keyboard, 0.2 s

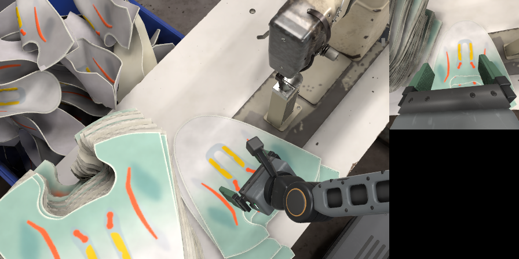R 51 971 310, -56 68 48, 65 0 76, 94. Camera 1118, -5 92 39, 100 5 0

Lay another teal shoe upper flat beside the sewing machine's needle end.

> d1 r32 s11 i1 e1 j2
